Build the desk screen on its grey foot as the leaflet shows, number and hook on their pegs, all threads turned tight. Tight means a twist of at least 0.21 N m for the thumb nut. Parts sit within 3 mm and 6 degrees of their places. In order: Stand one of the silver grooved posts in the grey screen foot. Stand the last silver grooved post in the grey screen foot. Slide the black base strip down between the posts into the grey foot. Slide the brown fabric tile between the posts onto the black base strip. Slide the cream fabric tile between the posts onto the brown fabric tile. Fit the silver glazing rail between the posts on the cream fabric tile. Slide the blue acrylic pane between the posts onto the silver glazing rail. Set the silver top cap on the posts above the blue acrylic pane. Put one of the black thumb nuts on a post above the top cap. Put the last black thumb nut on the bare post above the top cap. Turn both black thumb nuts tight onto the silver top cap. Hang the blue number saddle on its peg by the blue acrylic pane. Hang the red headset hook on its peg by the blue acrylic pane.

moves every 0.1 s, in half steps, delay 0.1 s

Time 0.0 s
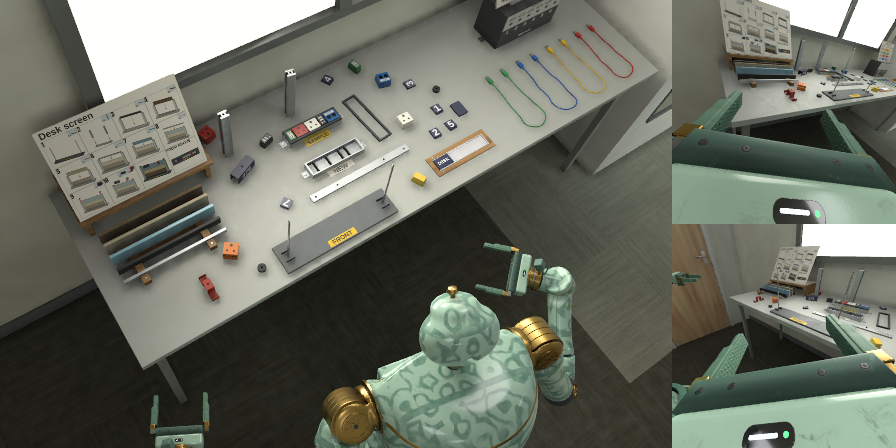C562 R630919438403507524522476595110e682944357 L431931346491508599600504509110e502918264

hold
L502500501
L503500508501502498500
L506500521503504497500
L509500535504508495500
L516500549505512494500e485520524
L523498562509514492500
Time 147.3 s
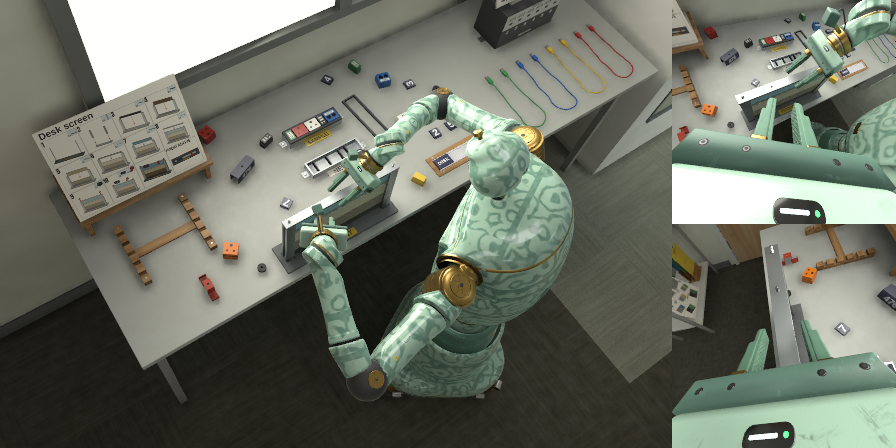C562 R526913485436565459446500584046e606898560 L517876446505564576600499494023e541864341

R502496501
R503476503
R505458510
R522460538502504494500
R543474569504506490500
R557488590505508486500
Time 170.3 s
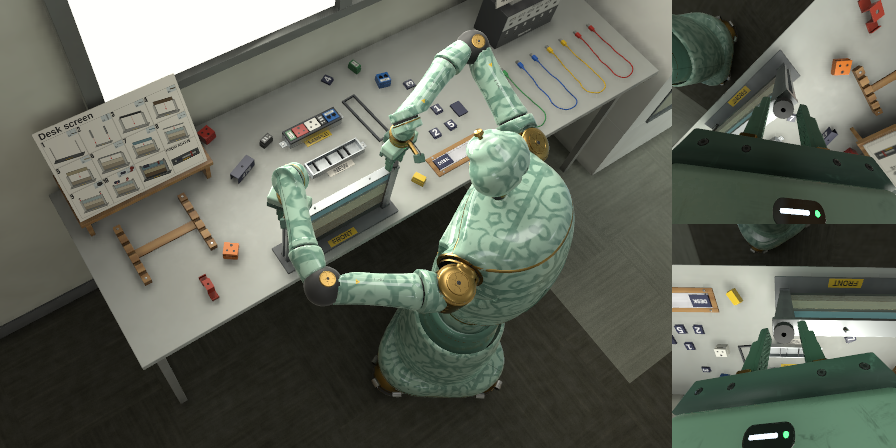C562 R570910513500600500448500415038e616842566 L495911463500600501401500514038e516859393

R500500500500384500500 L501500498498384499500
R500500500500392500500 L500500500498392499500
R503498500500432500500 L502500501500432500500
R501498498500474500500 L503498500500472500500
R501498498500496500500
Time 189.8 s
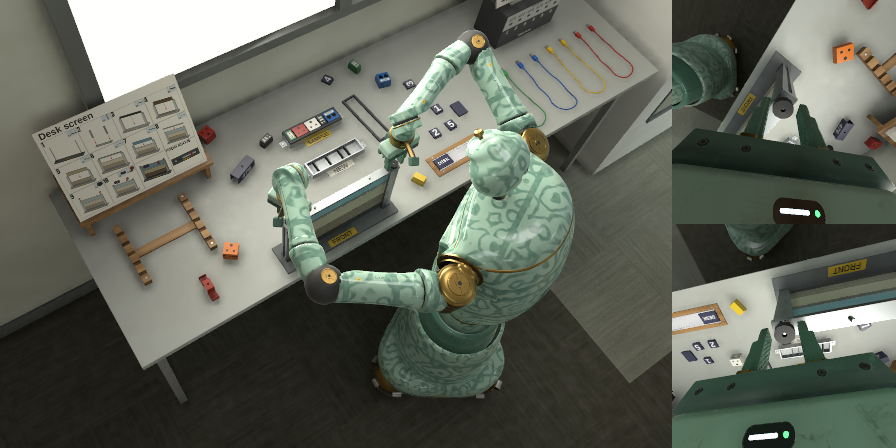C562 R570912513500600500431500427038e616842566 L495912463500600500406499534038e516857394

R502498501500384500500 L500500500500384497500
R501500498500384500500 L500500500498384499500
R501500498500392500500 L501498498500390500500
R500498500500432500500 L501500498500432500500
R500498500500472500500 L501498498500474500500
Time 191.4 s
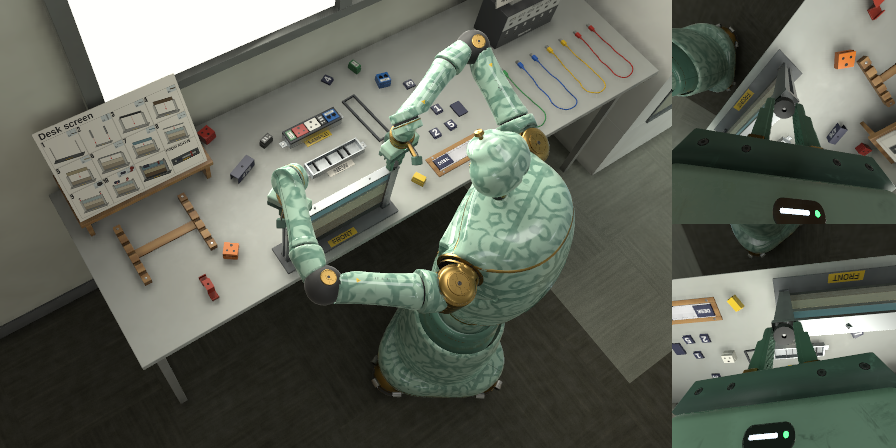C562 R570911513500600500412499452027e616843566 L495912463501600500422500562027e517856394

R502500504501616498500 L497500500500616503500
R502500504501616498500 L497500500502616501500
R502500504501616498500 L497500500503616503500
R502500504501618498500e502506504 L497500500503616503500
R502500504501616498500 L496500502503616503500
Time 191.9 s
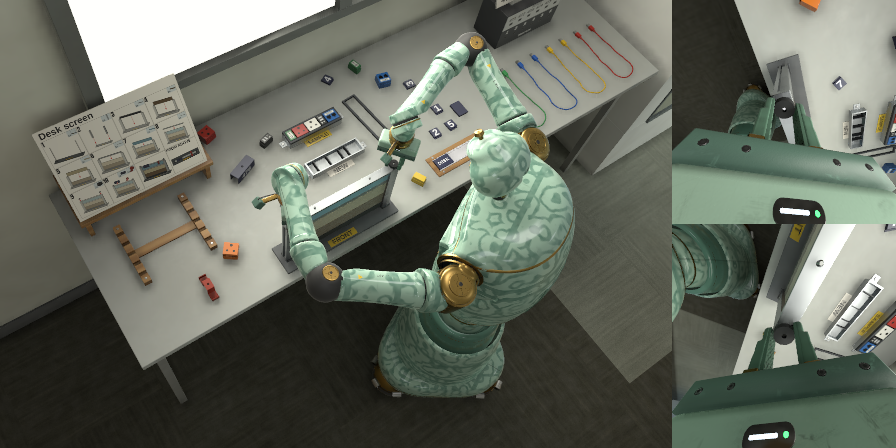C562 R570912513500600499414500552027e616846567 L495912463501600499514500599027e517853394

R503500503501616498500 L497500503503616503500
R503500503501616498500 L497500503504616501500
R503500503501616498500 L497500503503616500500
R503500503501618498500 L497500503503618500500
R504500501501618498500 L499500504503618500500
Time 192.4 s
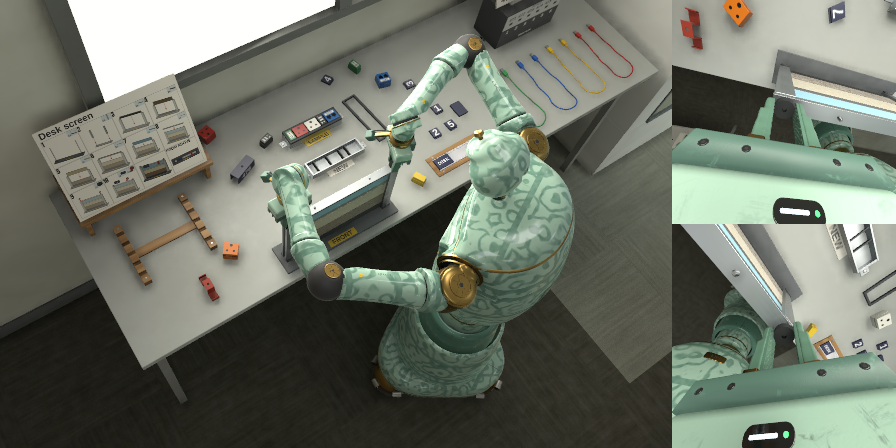C562 R569912513499600499502501600027e616850568 L495912463500600499593500538027e518851395

R504500501501616498500 L499500504503616500500
R504500501501614498500 L499500504503616500500
R503500500501614498500e496512502 L500500506503616500500
R503500500501616498500 L500500506503616500500
R503500500501616498500 L502500504503616500500
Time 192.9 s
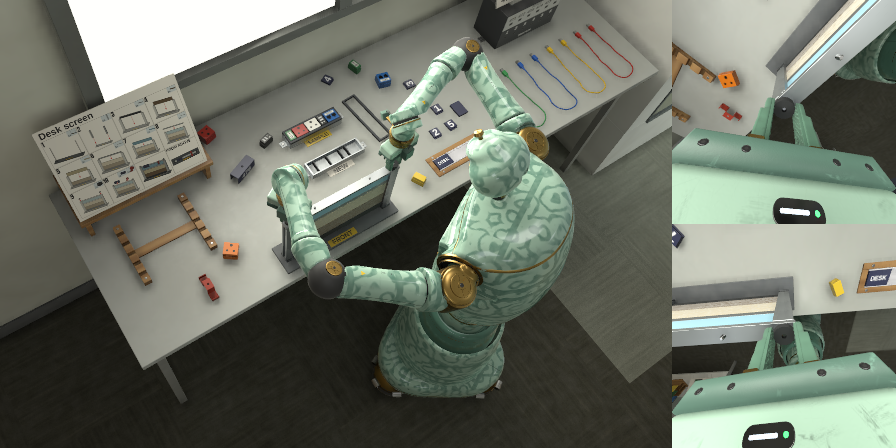C562 R570912514499600500587501548027e615854569 L494912463500600500579500439027e518849395

R503500500501616498500 L502500504503616500500
R501500498500616500500 L502500504503618500500
R501500498500616500500 L502500504503616500500
R501500498500616500500 L503500503503616500500
R501500498500610500500e497516500 L503500503503610500500e503490503
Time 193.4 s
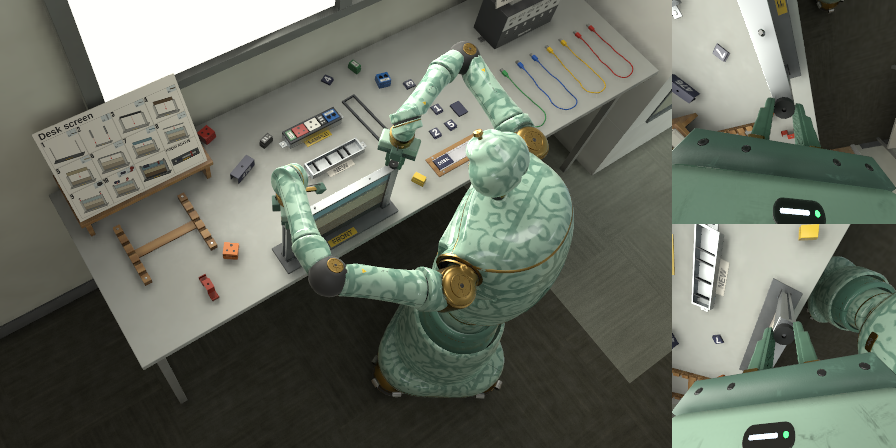C562 R570912514500600500586501449027e614860570 L494912463500600499488499401027e519848395

R500500500500572500500 L503500503503572500500
L503500503503530500500
hold
hold
L500500500500500500500
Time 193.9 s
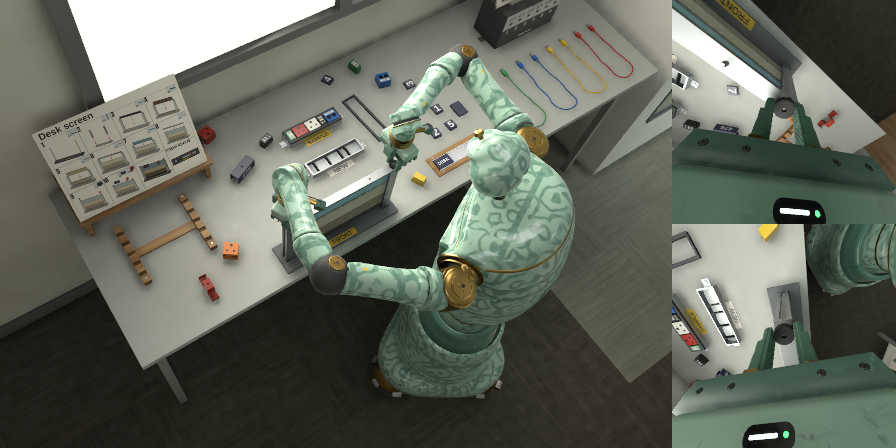C562 R570912514500600500558500419027e614861570 L494912463500600500448500415027e519846396

hold
hold
hold
R500500500498502499519 L500500500500500500525
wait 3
R501498498500496500500 L503498500500498500500
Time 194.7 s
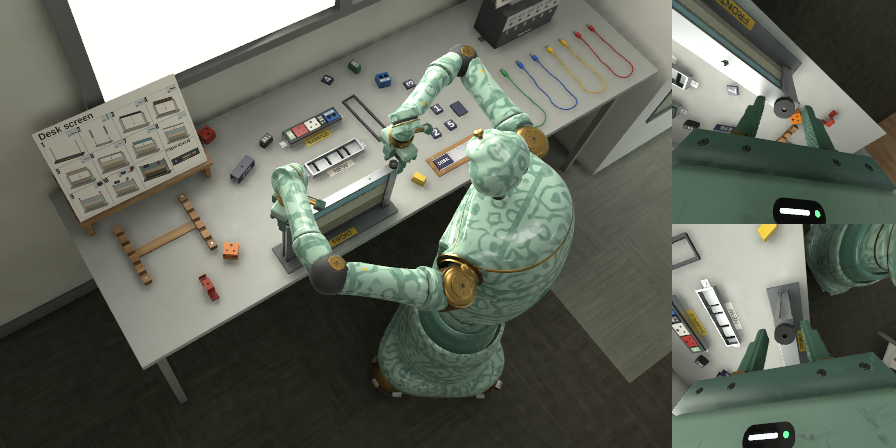C562 R570912514500600500557500418046e614861570 L494913463500600500448500415052e519846396

R501498498500462500500 L503498500501474498500
R501500498500420500500 L503498500501444498500
R501500498500394500500 L503498500500426500500
R500498500499388502500 L503498500500422500500
R502498501500388500500 L500498500500422500500
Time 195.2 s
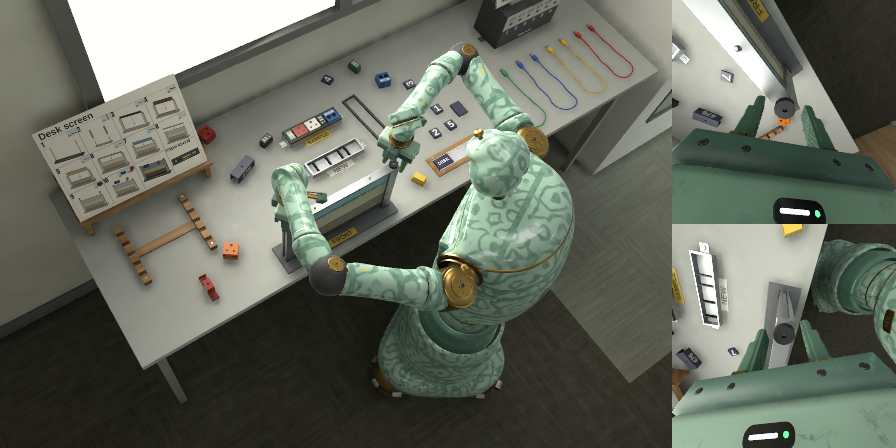C562 R570912513500600500593500463046e614857570 L495912463500600500486500401052e519847395

R502498501500386500500 L500498500500422500500
R501498498500384500500 L500480500500444500500
R501498498500386500500 L500458500501474498500
R501498498500386500500 L496450505508486494500
R502498501500388500500 L492460509515480489500
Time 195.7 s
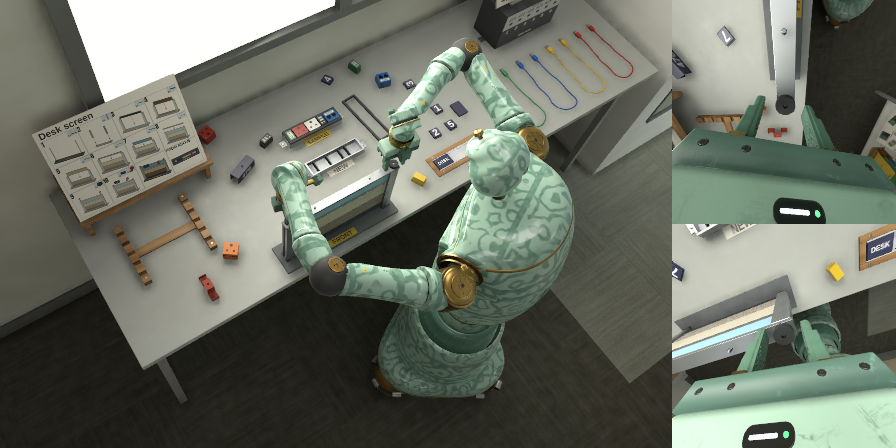C562 R570912513500600500580500560046e615852569 L494907464501600501533501406052e519845395

R500498500498386499500 L487474512519474485500
R500498500498386499500 L485484514520472483500
R501498498500386500500 L485486514520472483500
R502498501499386502500 L487488512519472485500
R503498500497386500500 L488488511516476488500
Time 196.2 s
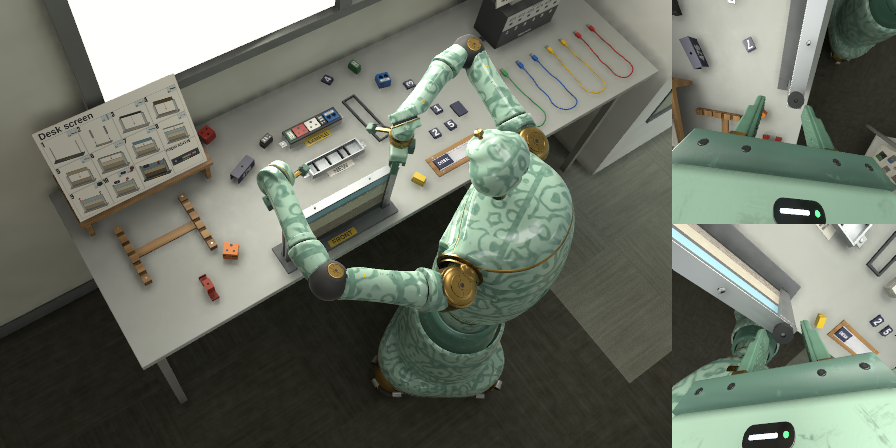C562 R570911513500600500490500599046e616848568 L491901467512597519555510417052e518849392

R502498501498388499500 L491492511514480491500
R500482500500424500500 L495494506508488494500
R502460501499466502500
R502446515494496510500
R505442531486506519500
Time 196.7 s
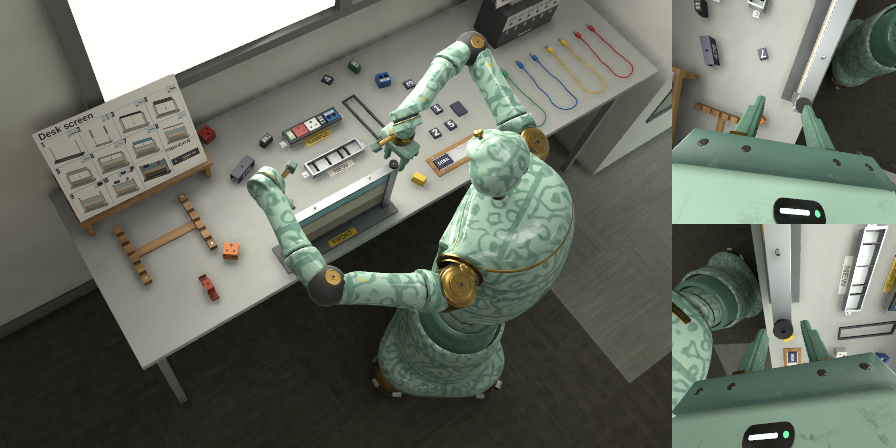C562 R570906514499600499431500572046e620844569 L489900469516595529565512425052e518851391

R507448543478508526500
R507456546476508527500
R507462546478508528500
R506460545478506528500
R507460546475506529500
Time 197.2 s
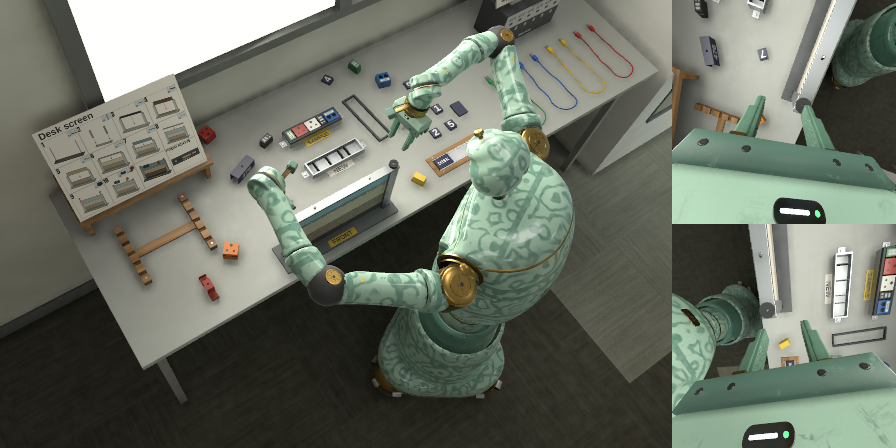C562 R572894525475595481436498577046e645851579 L489900469516595529565512425052e518851391

R506460548475508529500
R508460549478508528500
R507458546478508528500
R507456546477508530500
R507458546476506527500
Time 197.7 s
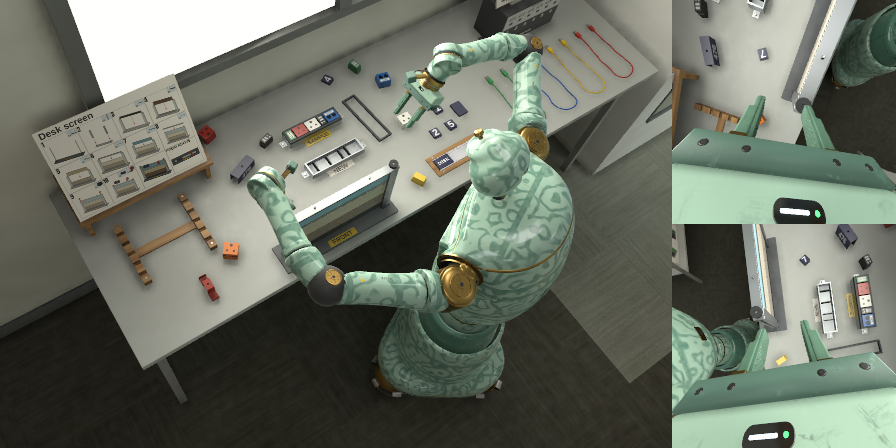C562 R573883538450579465442499581046e668861580 L489900469515595529565512425052e518851391

R507464541480506523500
R504472532484504518500
R503482518492502512500
R502492507496502505500
hold
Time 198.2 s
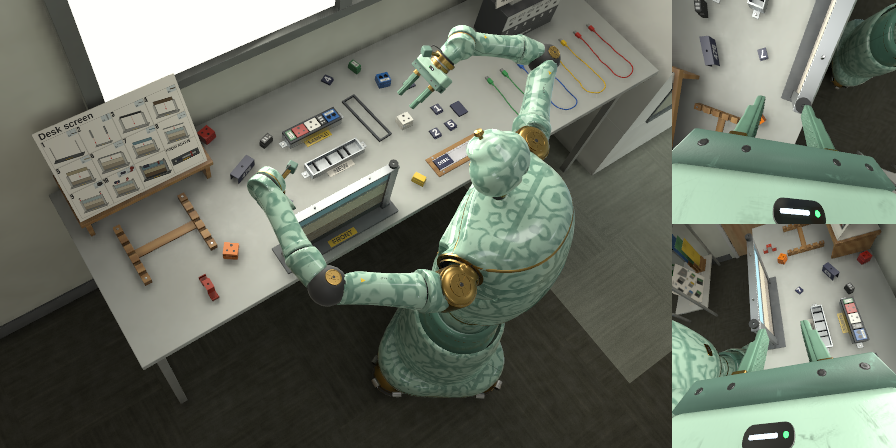C562 R575876546436565458445500583046e677864578 L489900469515595528565512425052e518851391

R500500497500500500500
hold
R501500498 B501502497
B505507491
B509513483
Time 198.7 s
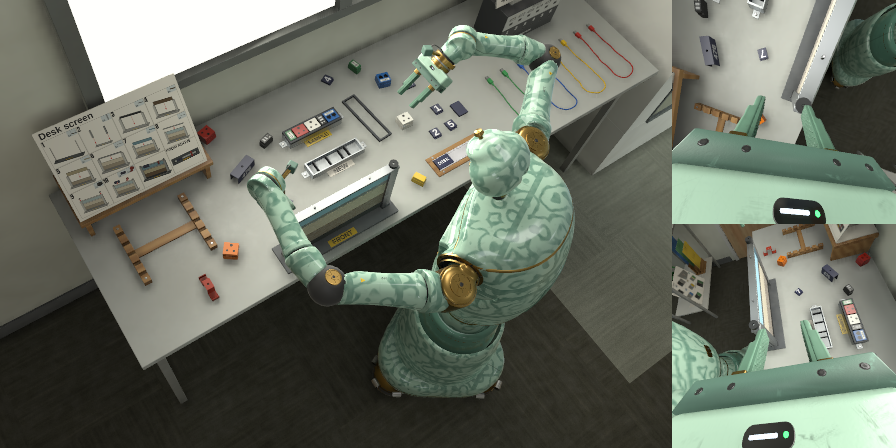C562 R575876546436564458445500584046e677865577 L489900469516595528565512425052e516851391

B513518475
B516523468
B520527461
B523531456
B525534452
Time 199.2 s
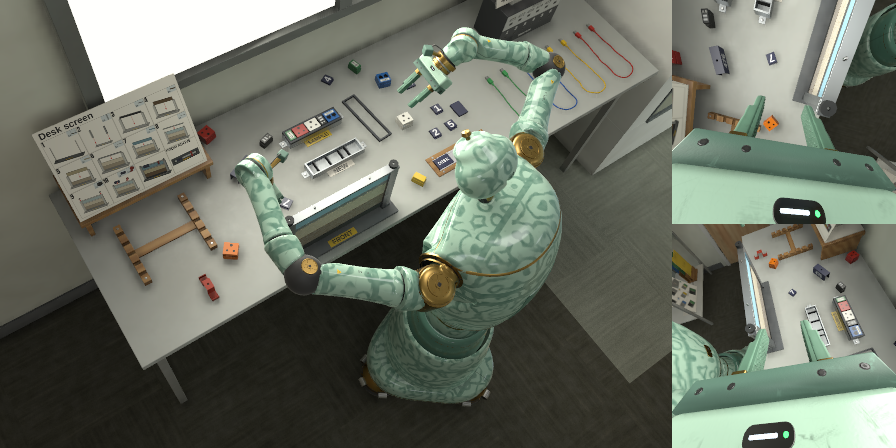C562 R574876547432564466455500589046e679865566 L480900481519595527556512418052e497851401

B526537449
B527538448
B528538447
B527536449
B526535451
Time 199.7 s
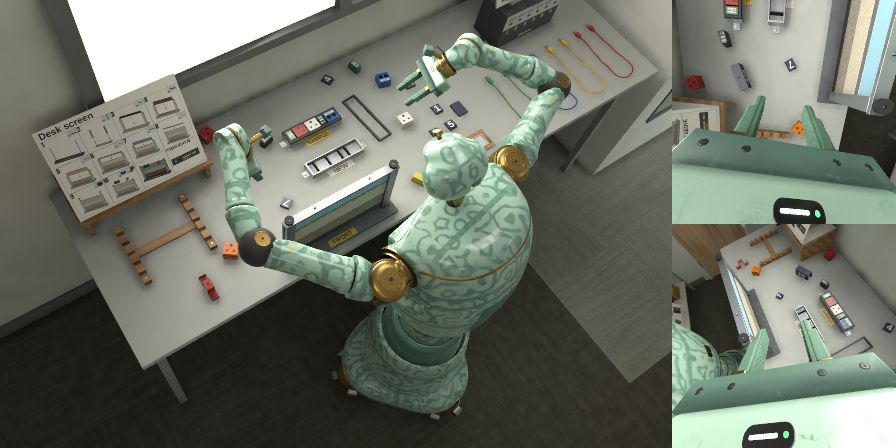C562 R573876549426564479472500596046e680865548 L468900501523595523540512409052e470851420

B523532455
B520529460
B518525466
B514519473
B510514480
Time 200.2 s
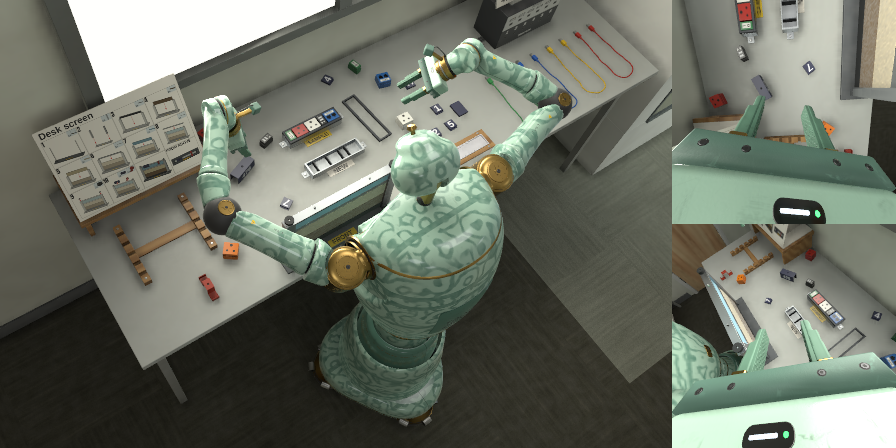C562 R572876551424564490487500599046e678865535 L461900519526595519526512404052e453851437

B506509488
hold
hold
hold
hold
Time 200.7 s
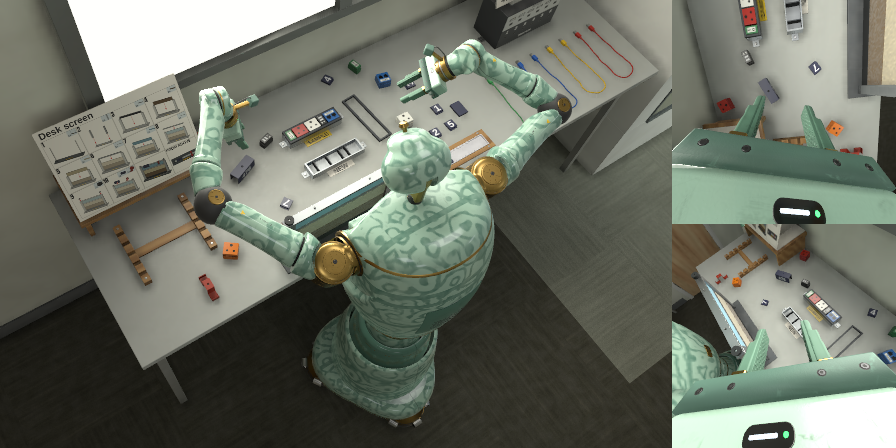C562 R572876552424564492490500599046e677865533 L460900523527595518523512403052e450851440

hold
L499514502501494496500
L498532506504488490500
L494552510507480485500
L491564513511476481500
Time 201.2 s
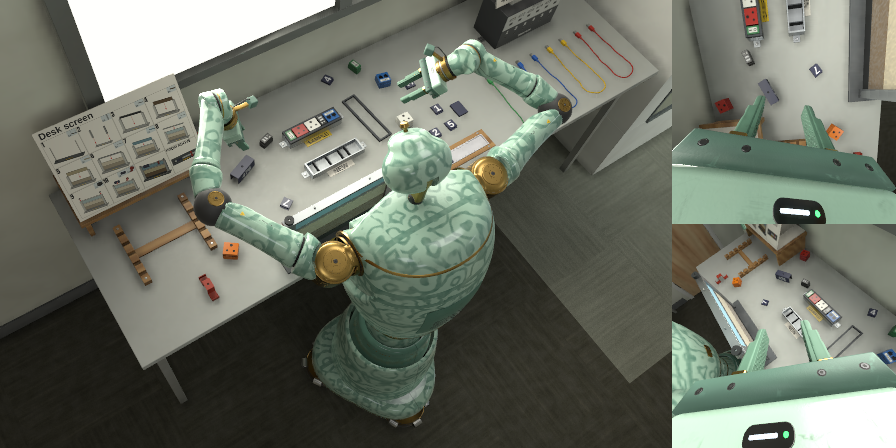C562 R572876552424564492490500599046e677865533 L460904524530593521529512405052e448856439

L490572515511472478500
L488572516510470477500
L488572516511470478500
L488574516511470478500
L490574515511472478500
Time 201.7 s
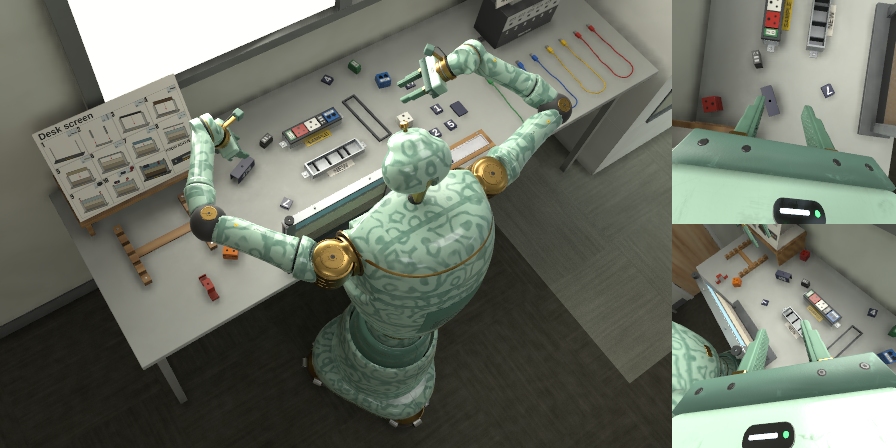C562 R572876552424564492490500599046e677865533 L457923528540584538554512417052e446872435

L487574515513472476500
L487574515513470476500
L487574515511470478500
L487572515511472478500
L487568515510472479500
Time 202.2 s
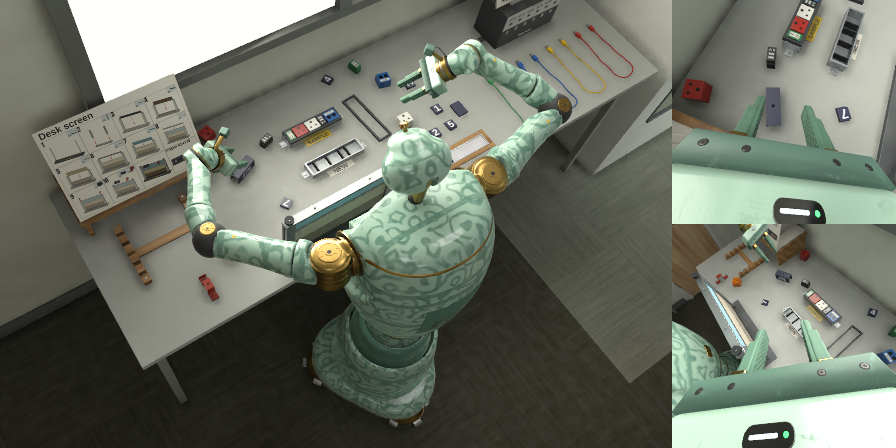C562 R572876552424564492490500599046e677865533 L454943532543571556575506434052e447888433

L488556514509476484500
L491542511508482488500
L496522505
L499508502503496497500
hold
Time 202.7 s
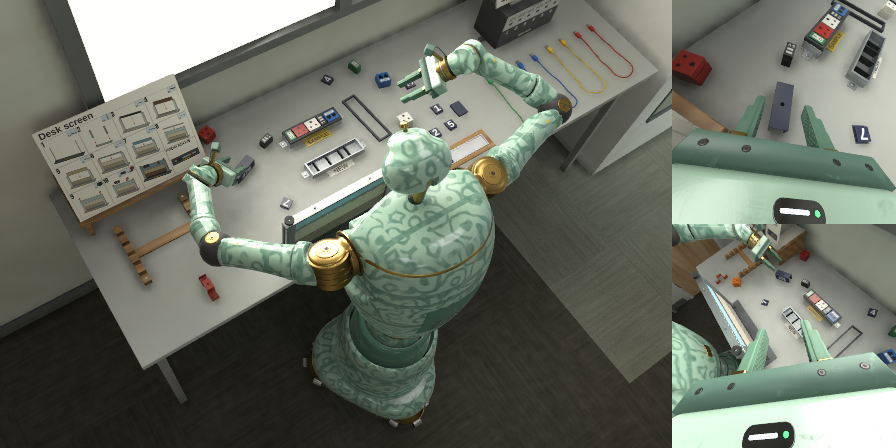C562 R572876552424564492490500599046e677864533 L452954535542562566584500446052e449896432

hold
hold
L501514498
L503530497
L503544497
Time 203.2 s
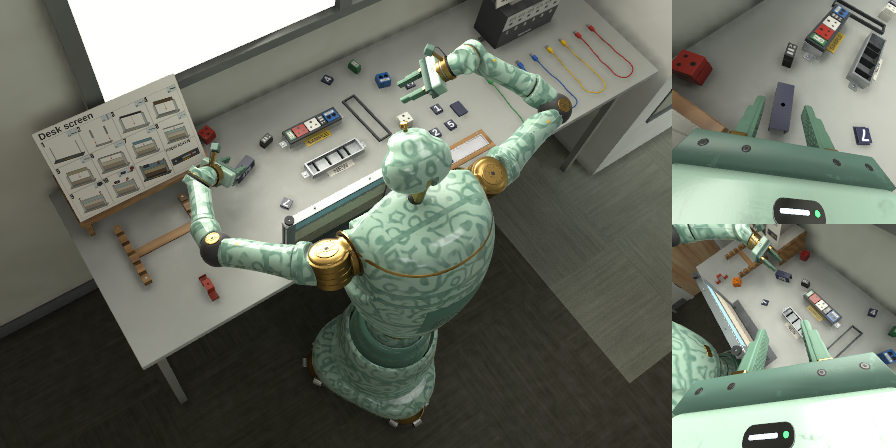C562 R572876552424564492490500599046e677865533 L452956535542562567585500447052e450898433

L503548500500500503500
L503546500
L501538498
L498520499500498500500
hold
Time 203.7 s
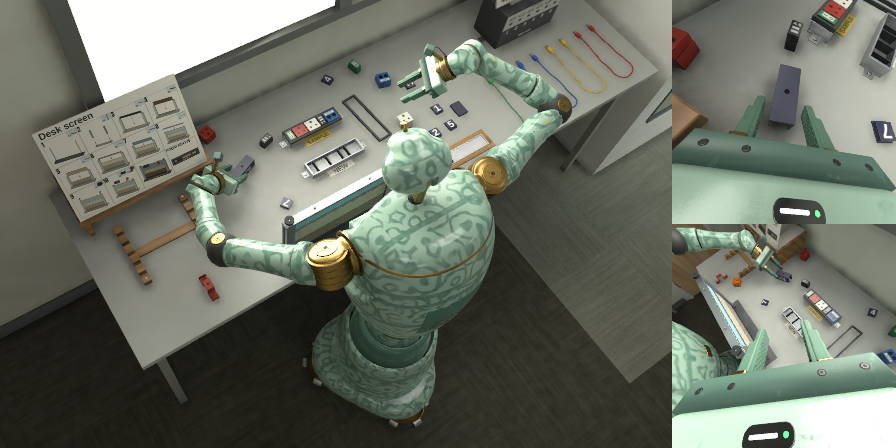C562 R572876552424564492490500599046e677865533 L453967534541562566585501447052e453903436

hold
hold
L500498500500500500460
L500498500500500500460
L500498500500500500460
L501500498500500500490
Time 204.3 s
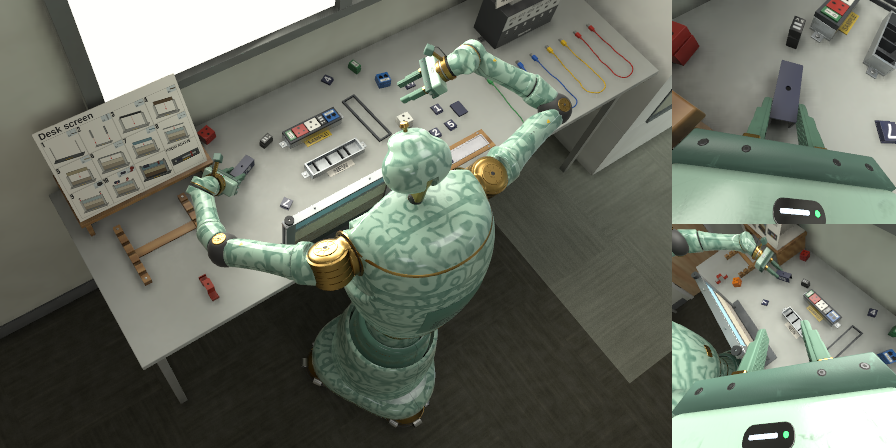C562 R572876552424564492490500599046e677865533 L452967534541562567585500447033e453903436

L503488500500500500490
L503470500500500500490
L511448499500504500500
L529434494500508500500e476456479
L549424492500512500500
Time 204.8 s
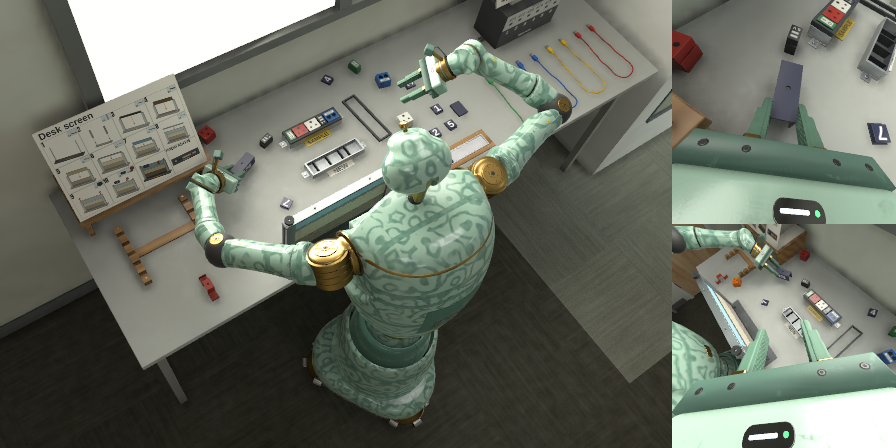C562 R572876552424564492489500599046e677865533 L454960534542562566584501446032e450898433

L565422490501516498500
L572422491500518497500
L573424489498518499500
L571424488500518500500
L573424489500518500500
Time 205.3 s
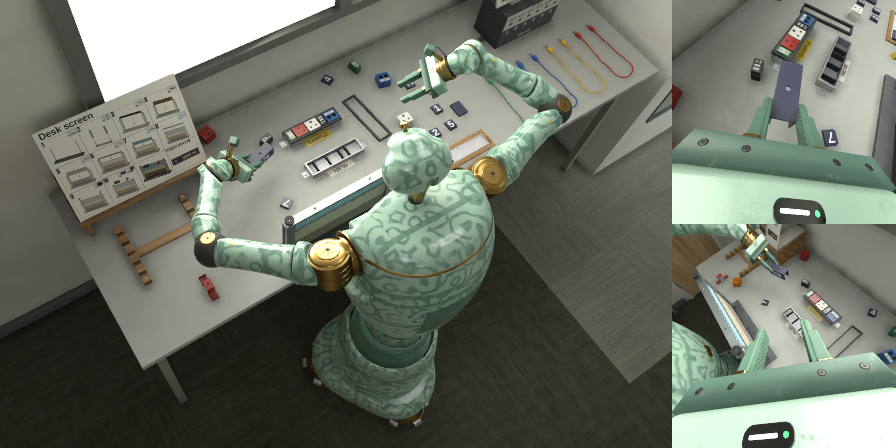C562 R572876552424564492489500599046e677865533 L471940532550562560576500435032e446887428

L570426490498518499500
L567428490498518499500
L560438492501516498500
L548450494501512498500
L531466495500508500500
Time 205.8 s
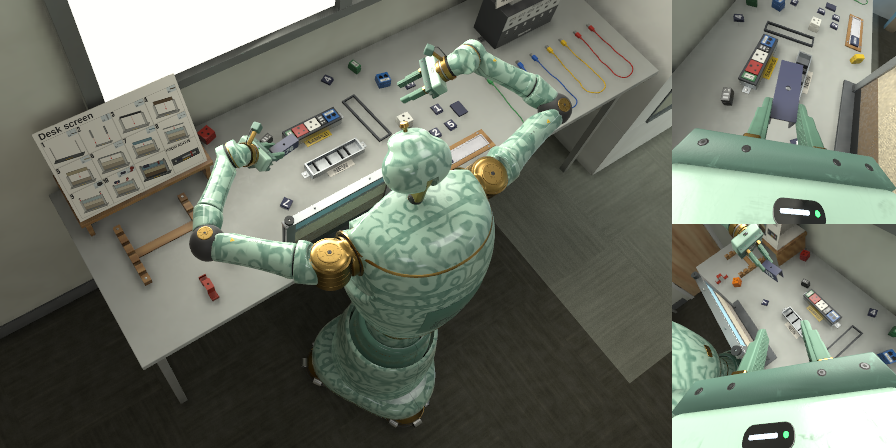C562 R572876552424564492489500599046e677865533 L487923530558562552566500425032e445879430

L514484496500504500500
hold
hold
hold
L500498500 B498502500
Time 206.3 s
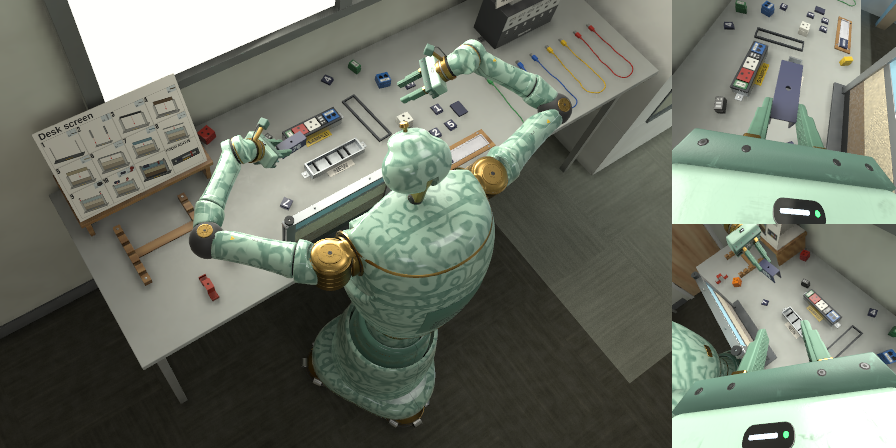C562 R572876552424564492490500599046e677865533 L490920529560562550564500423032e445879430

B493507500
B485514501
B476522501
B469528502
B465532502
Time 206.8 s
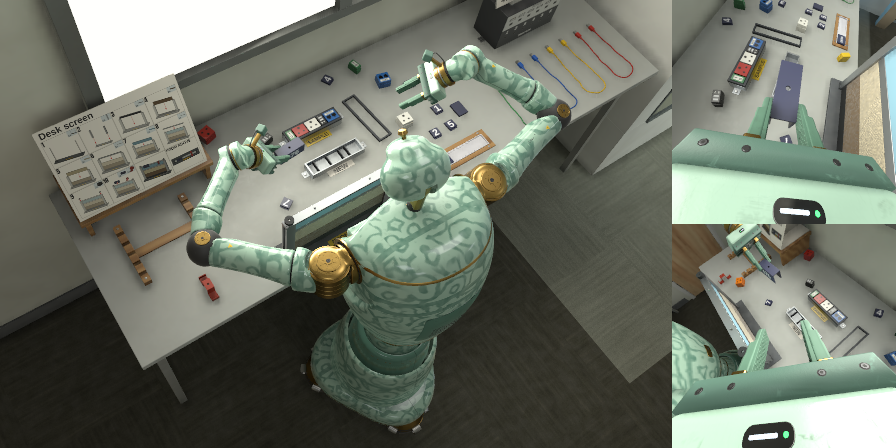C562 R570876542424564492489500599046e675865521 L488920519560562550564500424032e443879417

B462534502
B461536502
B462535502
B465532502
B470527502
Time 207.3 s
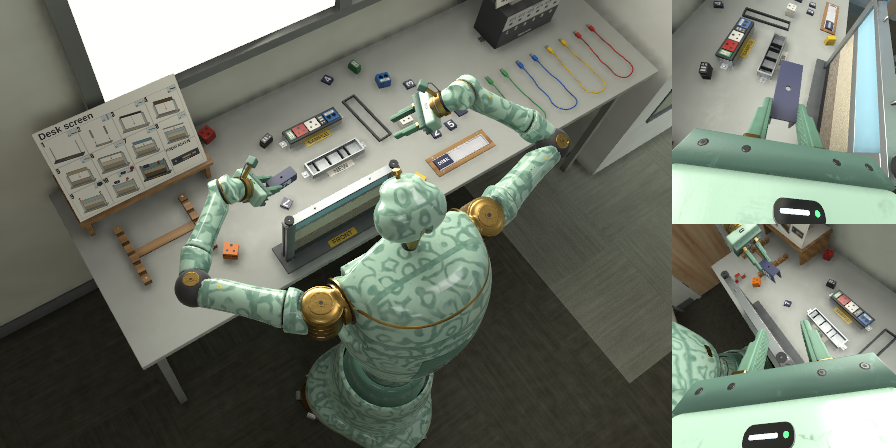C562 R564876515424564491489500599046e670865496 L483920492559562551565500424032e438879391

B477522501
B485514501
hold
hold
hold
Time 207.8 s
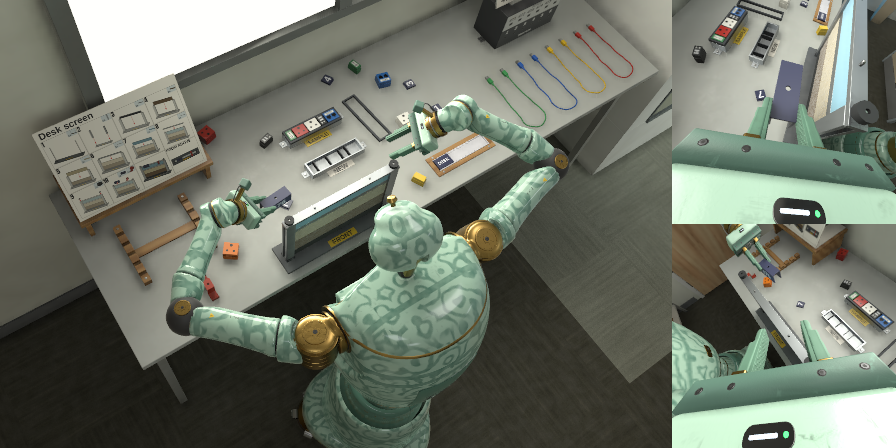C562 R562876504424564491488500599046e668865487 L480920480559562552565500424032e437879381

hold
hold
hold
hold
L513480498500504500500
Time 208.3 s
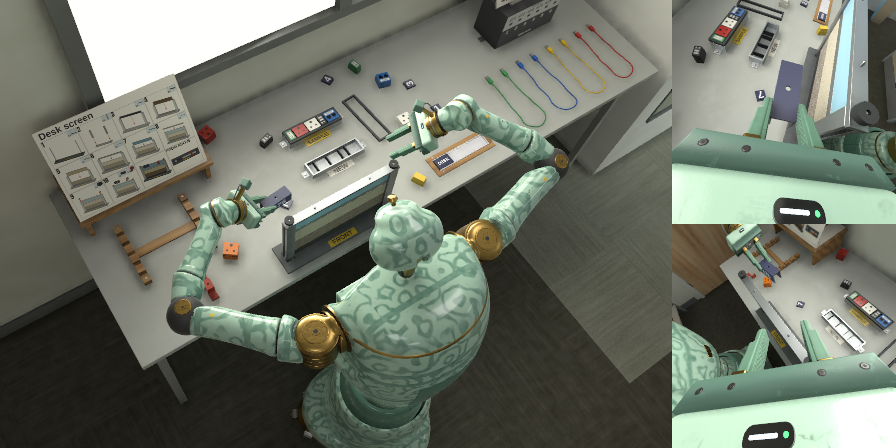C562 R562876504424564491488500599046e668865487 L481920481559562551565500424032e437879381

L529458494500508500500
L549438492500512500500
L560430492500516500500
L559438490500514500500
L546456493500510500500
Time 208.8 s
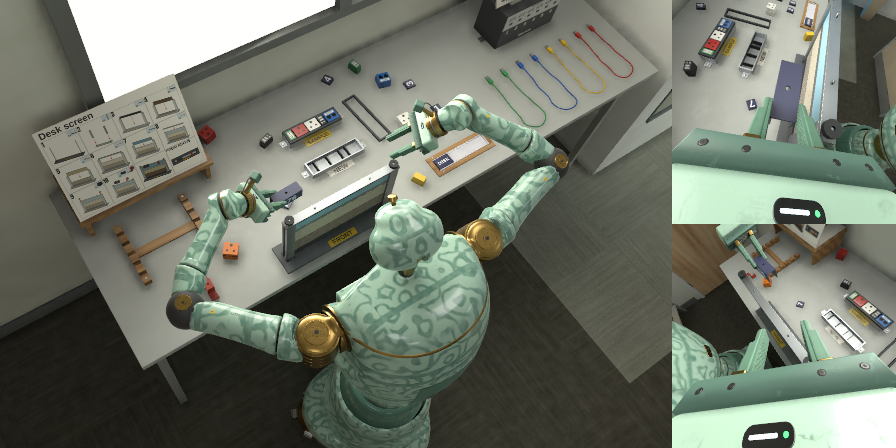C562 R562876504424564491488500599046e668865487 L491907480563562546558500419032e437872384

L528476495500506497500
hold
L501498498500502500500
hold
hold
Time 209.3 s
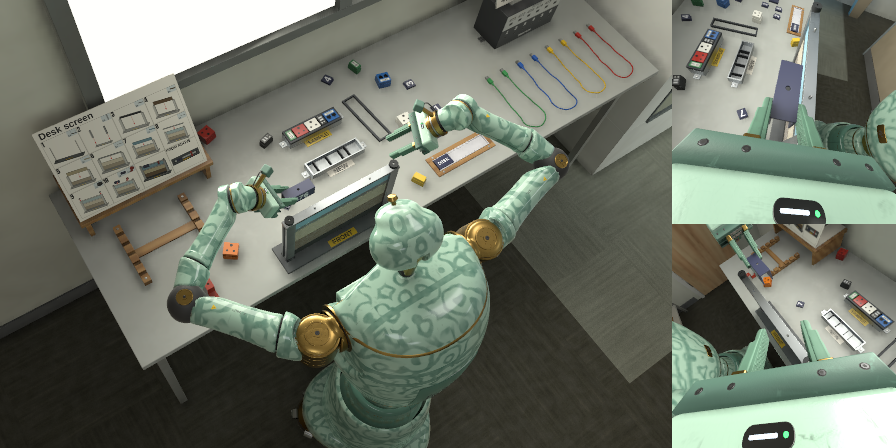C562 R562876504424564491488500599046e668865487 L496903479566562543555500416032e438871386

hold
hold
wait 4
L519500487501498498500
L538504475
L553506467
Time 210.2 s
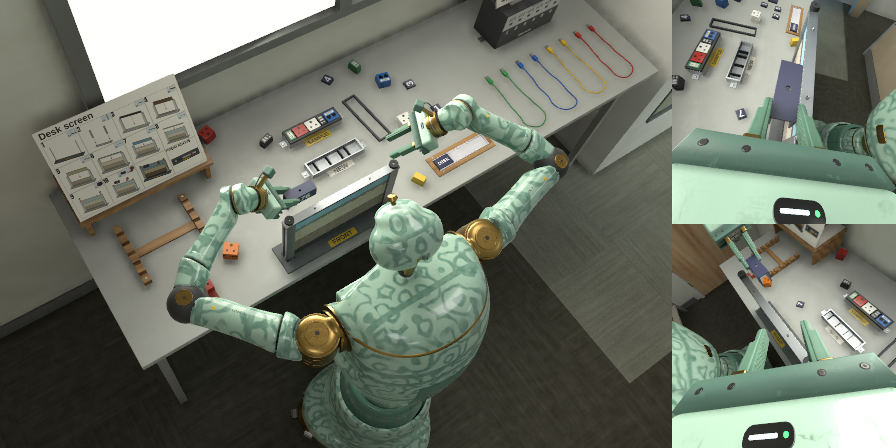C562 R562876504424564491488500599046e668865487 L499903476565562544556500417032e437872384

L556508466502498501500
L542516476
L523526486
L508526494
L501520498
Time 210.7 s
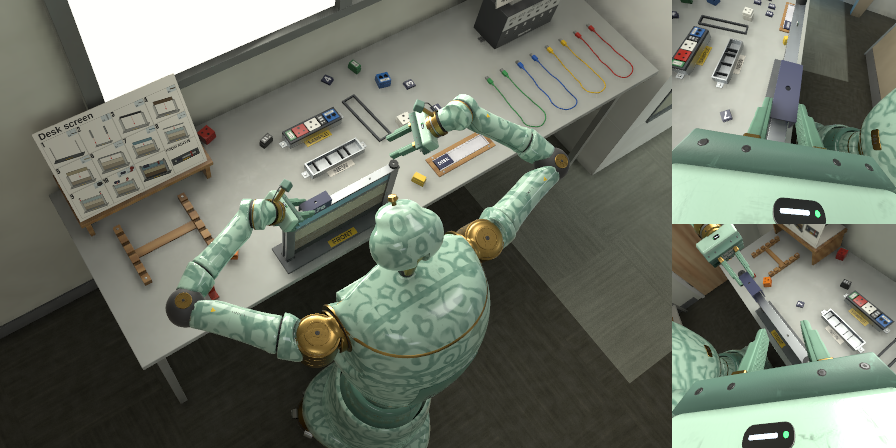C562 R562876504424564491488500599046e668865487 L508908471565562545556501417032e437873383

L501512498
hold
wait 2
L501502498
L501506498e500496500
L500510497
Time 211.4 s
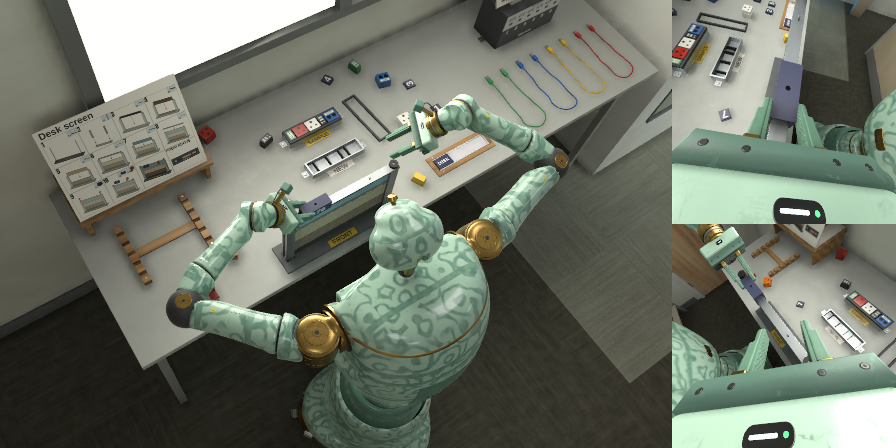C562 R562876504424564491488500599046e668864487 L508910471565562545556501417032e437874383

L500510497
L500512497
L501512498
L501512498
L501510498
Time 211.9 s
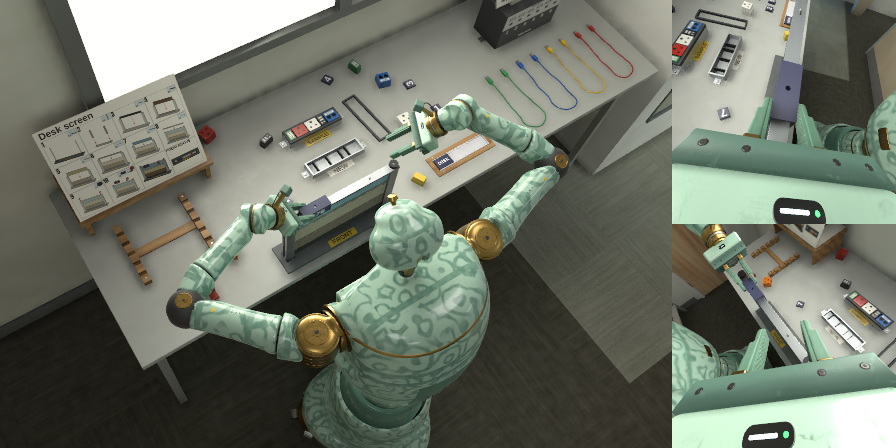C562 R562876504424564491488500599046e668864487 L508913471565562545556501417032e437875383

L501510498
L501512498
L501512498
L501510498
L500514497
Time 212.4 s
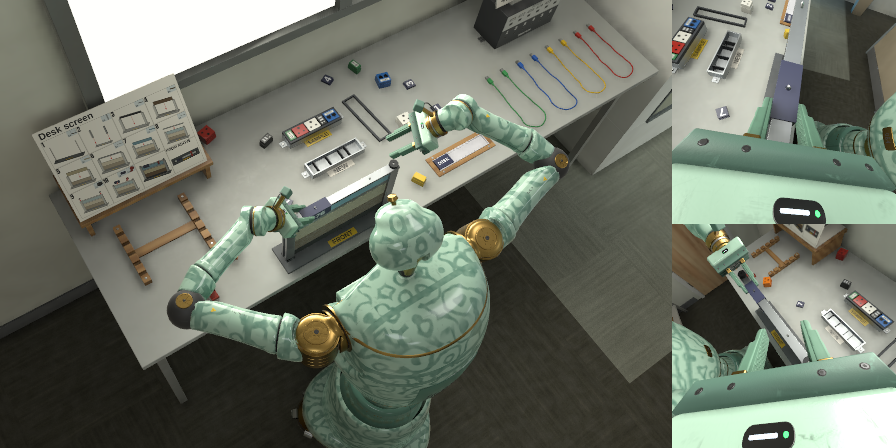C562 R562876504424564491488500599046e668864487 L508916471565561545556501417032e437876383

L500500497
hold
hold
hold
hold
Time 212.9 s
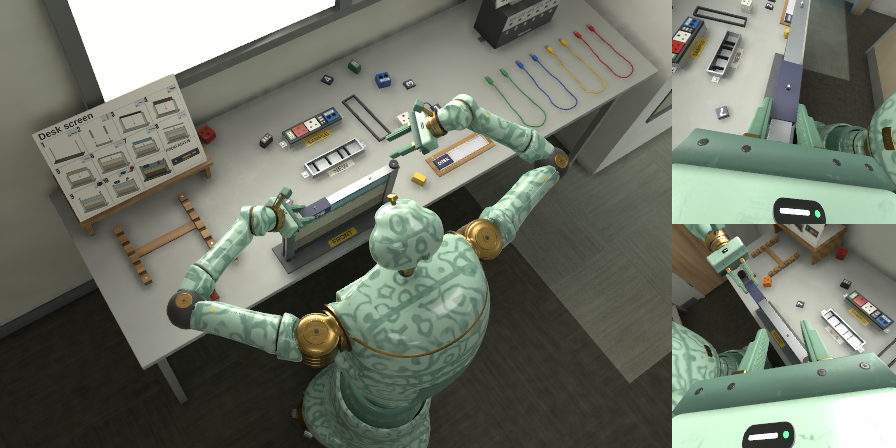C562 R562876504424564491488500599046e668864487 L508916471565562545556501417032e437876383

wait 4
L501500498500500500520
hold
hold
hold
L498488499
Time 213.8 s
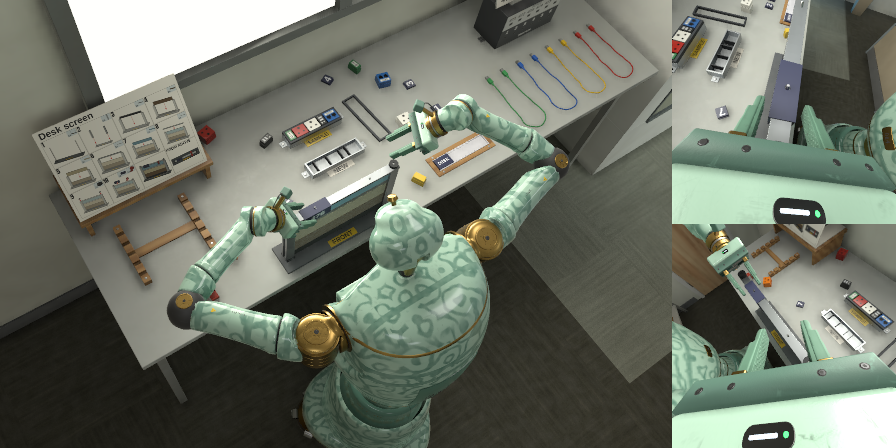C562 R562876504424564491488500599046e668864487 L508916471565562545556501417052e437876383

L500466497
L494442495
L482428490
L457438479499500502500
L428468464
